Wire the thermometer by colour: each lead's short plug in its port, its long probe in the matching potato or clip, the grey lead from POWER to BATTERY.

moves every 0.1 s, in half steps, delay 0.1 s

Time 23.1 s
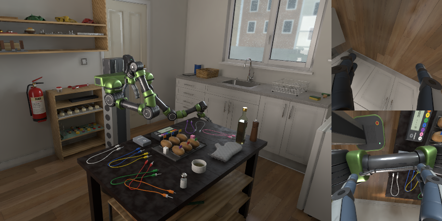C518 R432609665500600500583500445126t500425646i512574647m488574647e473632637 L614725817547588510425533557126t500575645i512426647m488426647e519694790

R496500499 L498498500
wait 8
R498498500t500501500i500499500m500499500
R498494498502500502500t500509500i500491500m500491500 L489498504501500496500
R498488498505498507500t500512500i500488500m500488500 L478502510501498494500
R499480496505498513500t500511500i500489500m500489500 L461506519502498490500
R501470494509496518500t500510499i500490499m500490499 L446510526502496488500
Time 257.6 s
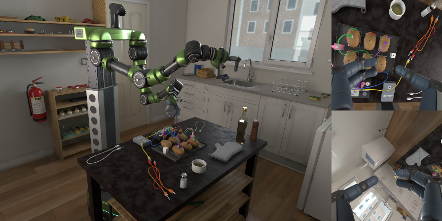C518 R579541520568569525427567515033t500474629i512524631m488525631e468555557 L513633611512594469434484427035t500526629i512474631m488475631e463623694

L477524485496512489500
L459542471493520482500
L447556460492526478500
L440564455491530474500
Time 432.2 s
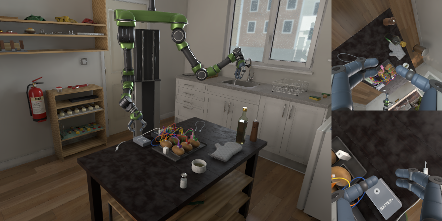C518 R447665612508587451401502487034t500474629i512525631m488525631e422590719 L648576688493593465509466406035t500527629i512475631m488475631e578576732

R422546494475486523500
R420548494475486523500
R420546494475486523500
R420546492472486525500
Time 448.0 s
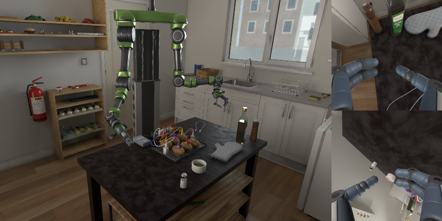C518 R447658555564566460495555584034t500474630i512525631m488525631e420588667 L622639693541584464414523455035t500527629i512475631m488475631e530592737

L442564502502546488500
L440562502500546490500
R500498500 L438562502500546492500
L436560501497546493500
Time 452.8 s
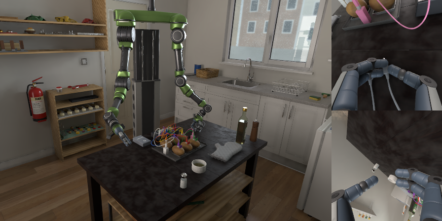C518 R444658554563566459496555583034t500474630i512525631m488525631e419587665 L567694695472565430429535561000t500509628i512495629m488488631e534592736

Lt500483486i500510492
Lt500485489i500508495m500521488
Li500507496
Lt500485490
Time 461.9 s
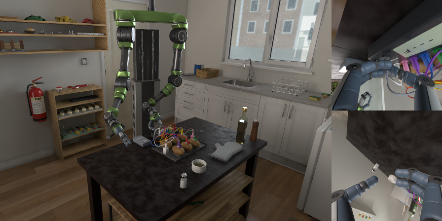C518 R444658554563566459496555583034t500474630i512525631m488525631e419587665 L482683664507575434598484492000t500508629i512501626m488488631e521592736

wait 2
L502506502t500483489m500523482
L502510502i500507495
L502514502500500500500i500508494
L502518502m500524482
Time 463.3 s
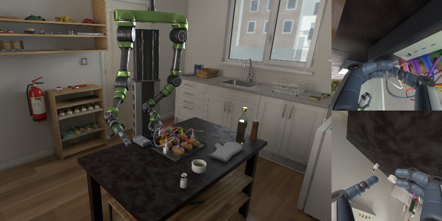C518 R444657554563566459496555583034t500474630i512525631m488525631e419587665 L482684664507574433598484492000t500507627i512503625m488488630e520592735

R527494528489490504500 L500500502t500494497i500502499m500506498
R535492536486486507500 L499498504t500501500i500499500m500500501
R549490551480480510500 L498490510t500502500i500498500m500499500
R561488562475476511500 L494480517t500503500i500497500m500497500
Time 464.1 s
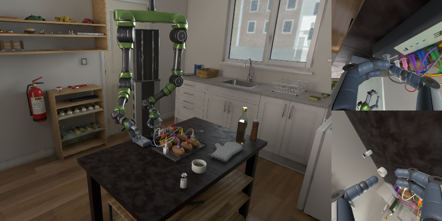C518 R461655570564564459471570565034t500474630i512525631m488525631e422591680 L480677669507574433598484492012t500516628i512494627m488480630e524592737

R574486575469470514500 L492398560496500509500t500507501i500485503m500497500
R574486575470470514500 L506394550496500518500
R574486575470470514500 L540412545504494521500
R574486575470468514500 L577440544514490523500
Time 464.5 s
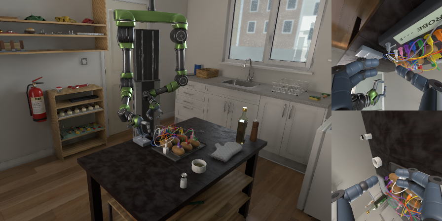C518 R474652583566563459454577544034t500474630i512525631m488525631e423592690 L479660678502573432599490492033t500526629i512476630m488475630e536592741

R574488575470468514500 L600476549523484517500
R576488575470470514500 L609504557528482512500
R574486575469470514500 L605522565531482506500
R574486575469470514500 L602528570534482503500
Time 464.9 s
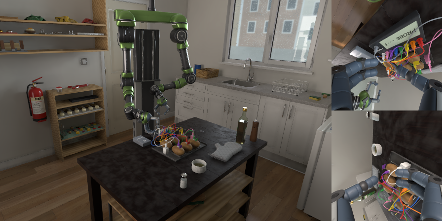C518 R487650596568562460441578521034t500474630i512525631m488525631e423592697 L496657688500582443600501501034t500526629i512475631m488475630e554587748

R572486574470468514500 L594528577534480503500
R572488576470468514500 L589528582534478503500
R572488576470468514500 L584526587534476503500
R574486577470468514500 L577522590536476505500
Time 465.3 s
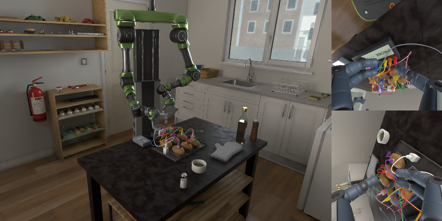C518 R500648609569561461432573494034t500474630i512525631m488525631e421592702 L513662702504592461599502513034t500526629i512475631m488475630e564582757

R574486575470470514500 L571518592534474505500
R574486575470470514500 L564512595533474507500
R572488574470470514500 L556508595531472506500
R572488576470468514500 L550504596529470508500
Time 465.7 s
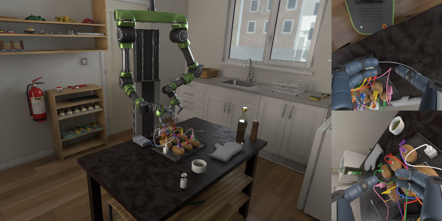C518 R514646622571560463429564469034t500474630i512525631m488525631e418592704 L525665718504598481596501529034t500526629i512475631m488475630e569576768

R572488576470468514500 L539500596527468508500
R574488577470468514500 L535496597527468508500
R574486575470468514500 L527494595525466507500
R572486574470468514500 L521490594523466507500
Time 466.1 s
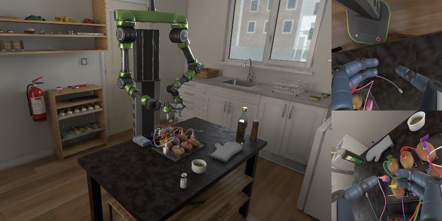C518 R527644635572560465432549445034t500474630i512525631m488525631e417592703 L533665735501600498588500547034t500526629i512475631m488475630e569570781

R569488573473470513500 L514488591521466506500
R567488571473470513500 L510486590520466504500e433464588
R569488571473472513500 L502484590520464504500e441464576
R571488572472470515500 L497482593520464502500e491464543
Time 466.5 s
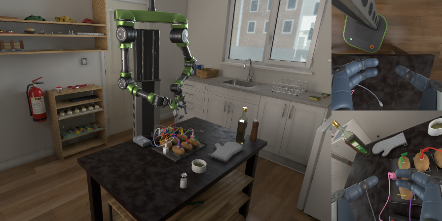C518 R540642648573561468440532427034t500474630i512525631m488525631e418592700 L536663752497599510577496564034t500526629i512475631m488475630e562563796

R572490574472470515500 L490480598522464504500e492464541
R572488574470468514500 L485478601525468505500e474462548
R574488575470468514500 L477480601528474512500
R572488576470470516500 L468486597529484518500
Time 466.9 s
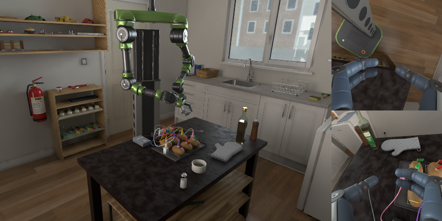C518 R553640661573561470453513413034t500474630i512525631m488525631e424592696 L534660769491597522562488578034t500526629i512475631m488475630e557557805

R570488576470470516500 L467494583527494526500
R571488574470470516500 L470500567524502532500
R571488574472470515500 L480506547518508532500
R572490574472470515500 L490510531510508529500
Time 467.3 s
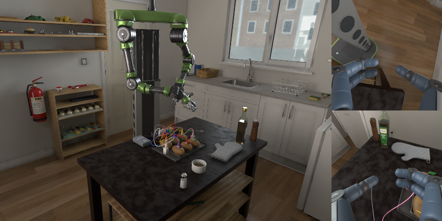C518 R565638675572563471469492405034t500474630i512525631m488525631e435591694 L528659784475590536562486577034t500526629i512475631m488475630e558553807

R572490574472470515500 L495508515506506520500
R571488574470470514500
R560488565475472513500
R548490555479476512500
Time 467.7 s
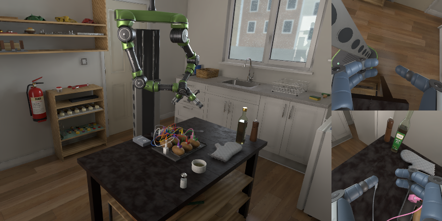C518 R579637688572564473488473404034t500474630i512525631m488525631e449589694 L528660787467585541566490575034t500526629i512475631m488475630e567553802

R530494535486484507500
R515496517
R503498505
hold
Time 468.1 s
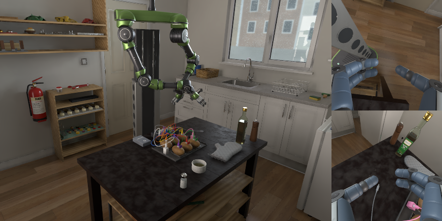C518 R584636694571565474498465406034t500474630i512525631m488525631e457586695 L527660787467585541566490575034t500526629i512475631m488475630e567553802

hold
hold
hold
R496500499 L496500501
L494500499
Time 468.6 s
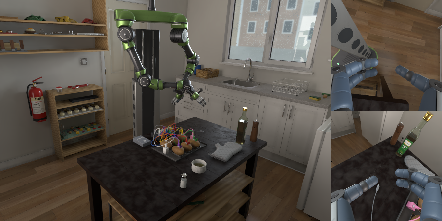C518 R584636694571565474498465406034t500474630i512525631m488525631e458586695 L527660787467585541566490575034t500526629i512475631m488475630e567553802

R496500497 L494500499
hold
hold
hold
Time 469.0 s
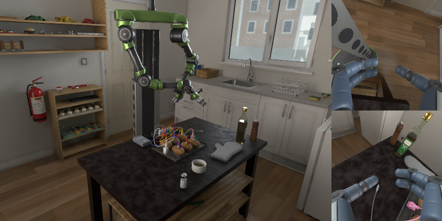C518 R584636694571565474498465406034t500474630i512525631m488525631e457586695 L527660787467585541566490575034t500526629i512475631m488475630e566553802

R498500500 L498502500
R498510500e502512500 L498510502e504508499
R498522500e502526500 L498524500e504522499
R498540500e502540500 L498538500e504538501
R498552500e502548500 L498552500e502548498
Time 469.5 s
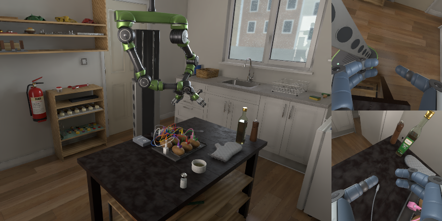C518 R584639694571565474498465406034t500474630i512525631m488525631e457587695 L527663787467585541566490575034t500526629i512475631m488475630e566555802

R498562502e504550501 L498562500e501556496
R498558502e502550500 L498560500e501554496
R498552502e502550500 L498554500e502550498
R498548500e502550500 L498550502e502548500
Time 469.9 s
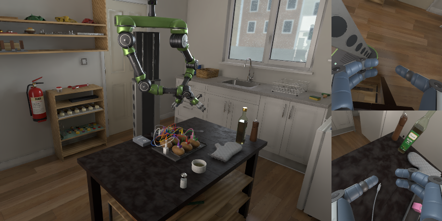C518 R584649694571565474498465406034t500474630i512525631m488525631e458596695 L527673787467585541566490575034t500526629i512475631m488475630e566565801

R496550499e502550500 L498548502e502548500
R496546499e502550500 L498546502e502546502
R498548500e502550500 L498548500e502548500
R498548500e504550501 L498550500e502550500
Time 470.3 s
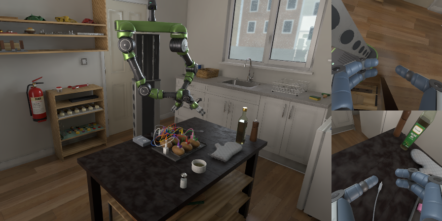C518 R584658694571565474498465406034t500474630i512525631m488525631e457605695 L527682787467585541566490575034t500526629i512475631m488475630e566573802

R498550500e504550501 L498550500e504550499
R498548500e502550500 L498548500e504548501
R498546500e502550500 L498546500e504546501
R498538500e502550500 L498540500e504542503
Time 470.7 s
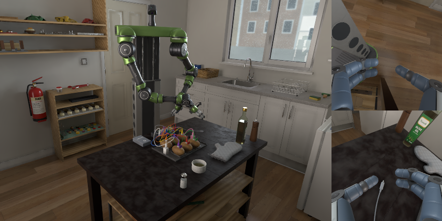C518 R584668694571565474498465406034t500474630i512525631m488525631e457616695 L527692787467585541566490575034t500526629i512475631m488475630e566584802

R498526500e502540500 L498528500e505532505
hold
hold
hold
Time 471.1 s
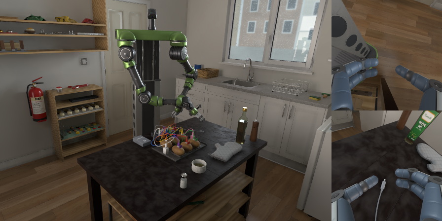C518 R584671694571565474498465406034t500474630i512525631m488525631e457621695 L527695787467585541566490575034t500526629i512475631m488475630e566589802

hold
R498504500
R498508500
R498518502
R498526502
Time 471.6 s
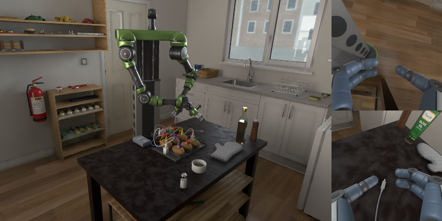C518 R584673694571565474498465406034t500474630i512525631m488525631e457621695 L527695787467585541566490575034t500526629i512475631m488475630e567589802

R496532501500500502500
R496534501
R496534501
R496532501
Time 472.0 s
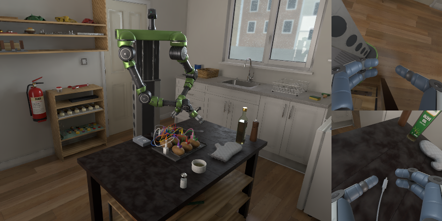C518 R583678694571566474498465406034t500474630i512525631m488525631e458621695 L527695787467585541566490575034t500526629i512475631m488475630e567589802

R498524502
R498516502
R498508500
hold
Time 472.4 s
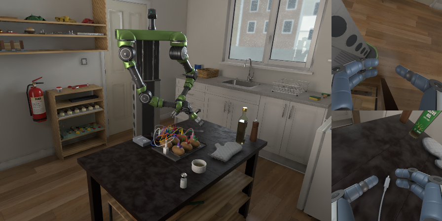C518 R583682694571566474498465406034t500474630i512525631m488525631e459620695 L527695787467585541566490575034t500526629i512475631m488475630e567589802

R498500500
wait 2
R497512493500502500500t500505500i500495500m500495500
R496524489
R495534483502504500500t500505500i500495500m500495500
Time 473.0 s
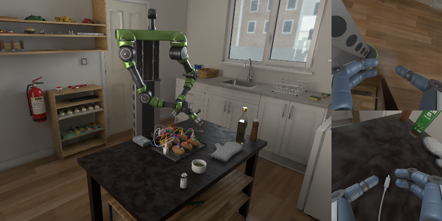C518 R583683694571566473498465406030t500476630i512523631m488523631e459620695 L527695787467585541566490575034t500526629i512475631m488475630e567589802

R495536483t500501500i500499500m500499500
R495538487t500506497i500496498m500496498
R495536493t500502500i500498500m500498500
R496528497t500505498i500496499m500496499
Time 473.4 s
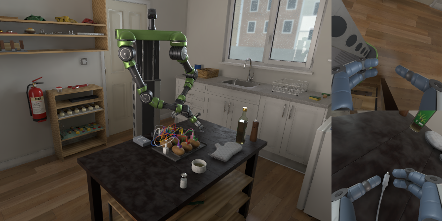C518 R583690691570566473496466406020t500481628i512519630m488519630e461619694 L527695787467585541566490575034t500526629i512475631m488475630e567589802

R498520500t500501501i500498501m500498501
R498512500t500504501i500496501m500496501
R498508500i500496501m500496501
Rt500504501i500495500m500495500
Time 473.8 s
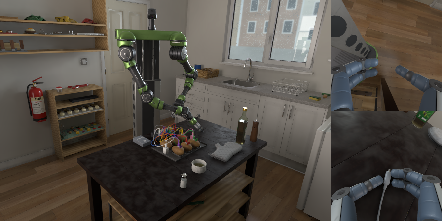C518 R583693691570566473496466406014t500485629i512515631m488516631e462619694 L527695787467585541566490575034t500526629i512475631m488475630e567589802

R498504500t500504501i500495500m500495500
Rt500504501i500495500m500495500
Rt500505500i500495500m500495500
Rt500499500i500495500m500499500
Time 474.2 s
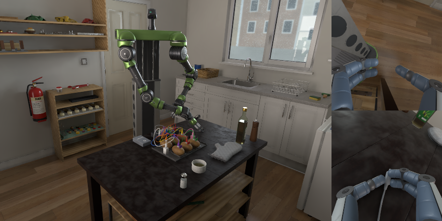C518 R583694691570566473496465406005t500489630i512510631m488513631e463619694 L527695787467585541566490575034t500526629i512475631m488475630e567589802

Rt500502498i500499499m500499499
Rt500510493i500494496m500492496
Rt500518487i500489492m500486492 L498498500
Rt500520484i500486490m500481489
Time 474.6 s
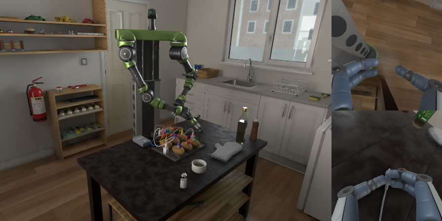C518 R583694691570566473496465406000t500493627i512503627m488513630e463619694 L527695787467585541566490575034t500526629i512475631m488475630e567589802

Rt500517486i500490493
Rt500516488i500492495m500479488
Rt500515489
hold
hold
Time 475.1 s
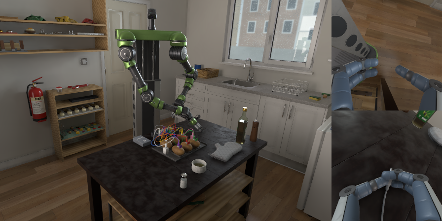C518 R583694691570566473496465406000t500495626i512500626m488514630e463619694 L527695787467585541566490575034t500526629i512475631m488475630e566589802

R498486500
R498470500
R500448500t500514491i500494496
R496432499502502500500t500510494i500497498m500482490
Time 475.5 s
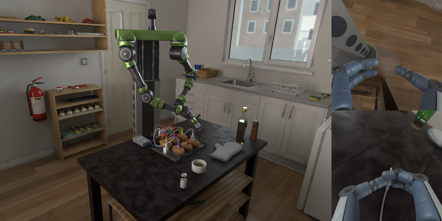C518 R583691691570566473496466406000t500495626i512499626m488514631e462619694 L527695787467585541566490575034t500526629i512475631m488475630e566589802

R487410495506506501500t500507497i500499499m500485491
R474394488510510502500t500504499i500501501m500487493
R453388478516516503500t500506498i500500499m500486492
R435392470521520506500t500508495i500497498m500485490
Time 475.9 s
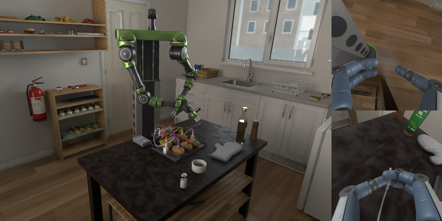C518 R580675690568568473493469405000t500493628i512501627m488513631e456621694 L527695787467585541566490575034t500526629i512475631m488475630e566589802

R418402461525524507500t500511493i500495497m500483489
R409412457527526510500t500513491i500494495m500481487
R403422455529528510500t500514490i500493495m500480486
R403428455531530510500t500516488i500492494m500478485
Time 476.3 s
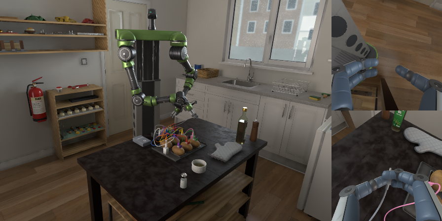C518 R566658683561575475481483403000t500494628i512500627m488513631e445625693 L527695787467585541566490575034t500526629i512475631m488475630e566589802

R405438456531532510500
R409448457532532511500t500516489i500491494m500477484
R415458458532532511500i500492494
R421464459532532511500
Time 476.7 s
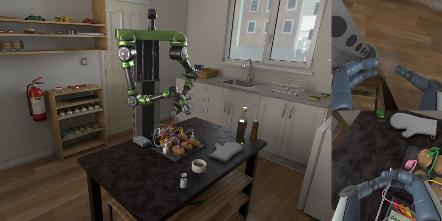C518 R550648675552583479463500407000t500495627i512499626m488514631e435626693 L527695787467585541566490575034t500526629i512475631m488475630e566589802

R423470459531532510500
R425472460531532510500
R423476459531530510500
R423476458532530511500t500515490m500476483
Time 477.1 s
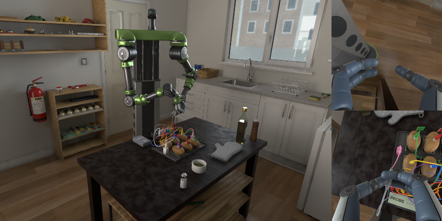C518 R536643668543589487446514417000t500495627i512499626m488514631e430627694 L527695787467585541566490575034t500526629i512475631m488475630e566589802

R421478457532530511500
R421478457532532511500
R419480457531532510500
R417482456531532510500
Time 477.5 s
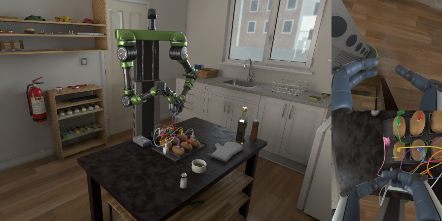C518 R522639661536593498431525433000t500495627i512499626m488513631e426627695 L527695787467585541566490575034t500526629i512475631m488475630e566589802

R418482454531530510500
R418484454532530511500
R419486455532530511500
R419488455532532511500t500514491m500476482
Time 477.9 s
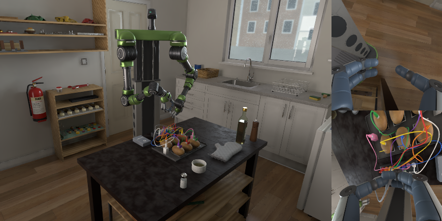C518 R508636653531595510418532452000t500495627i512499626m488513631e424627696 L527695787467585541566490575034t500526629i512475631m488475630e567589802

R421488457531532510500
R421490457531530510500
R425492460532530511500
R427494460532530513500
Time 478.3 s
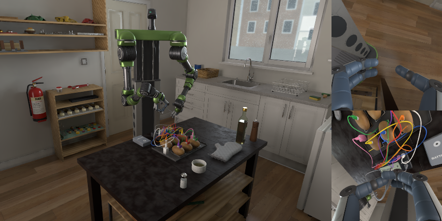C518 R494634646529593523409534475000t500495627i512499626m488513631e424627696 L527695787467585541566490575034t500526629i512475631m488475630e567589802

R430500461532530513500
R430508461530530512500
R430524463531530510500t500513493i500493495m500477482
R428542463531530510500t500509496i500496497m500479484
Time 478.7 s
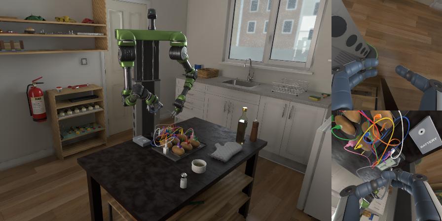C518 R482634639528589536405530499000t500495627i512499626m488513631e424627693 L527695787467585541566490575034t500526629i512475631m488475630e567589802

R428566463531530510500t500505499i500498499m500481486
R428586463531528510500t500505500i500499499m500482487
R434604466527526510500t500507497i500497497m500480485
R441616469523524509500t500510495i500495496m500479484
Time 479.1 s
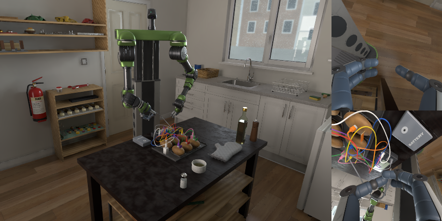C518 R470646633530583547405522522000t500493629i512500628m488513631e424627692 L527695787467585541566490575034t500526629i512475631m488475630e567589802

R457624479519520508500t500513492i500493494m500478482
R472626488515516507500t500514491i500492493m500476481
R487612495509510504500t500515490i500491493m500476480
R494592499504504503500t500516491m500475480
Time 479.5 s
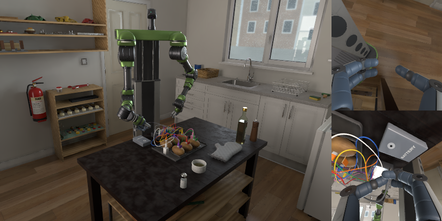C518 R463668629533578553408515535000t500494628i512499627m488513631e423627692 L527695787467585541566490575034t500526629i512475631m488475630e567589802

R498556500i500491493
R498526500
Rt500514492i500492493
Rt500510495i500495495m500477482
